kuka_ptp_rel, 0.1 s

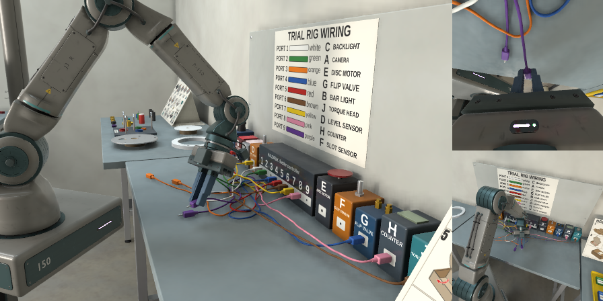R joints -36 29 -4 109 -15 68 155, 417 159 910, -21 -45 -87, 91 -42 0, 15. Torso joints 474. Base. Camera 768 -618 1237, -33 91 -24, 94 34 0

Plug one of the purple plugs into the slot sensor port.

PTP_REL {A1 0.15, A2 -0.47, A3 0.36, A4 -0.11, A5 -2.43, A6 -0.84, A7 -3.71}
GRIP(0.0)
